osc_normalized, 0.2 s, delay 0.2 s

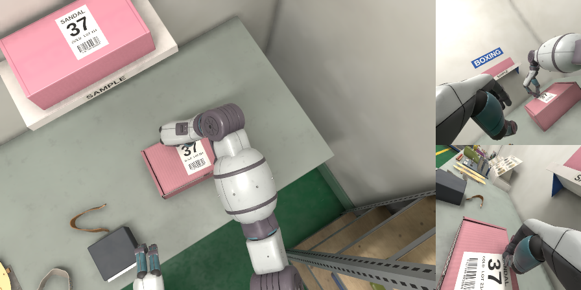R 701 -415 106, 11 1 -99, 52 85 7, 0, tips 20 53 152, 29 63 154, 7 60 153. L 426 -213 231, 59 -17 -79, -76 22 -62, 40, tips 22 -28 154, 29 -88 155, 6 -88 154. Base. Camera 392 -375 1245, 21 -12 -97, -49 -87 0

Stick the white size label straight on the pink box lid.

[-0.028, -0.093, -0.002, 0.000, 0.000, 0.000, 1.00, -0.011, -0.075, 0.041, 0.007, 0.050, 0.031, -0.010, 0.034, 0.017, 0.000, 0.000, 0.000, 0.000, 0.000, 0.000, 0.34, 0.000, 0.000, 0.000, 0.000, 0.000, 0.000, 0.000, 0.000, 0.000, 0.000, 0.000, 0.000]
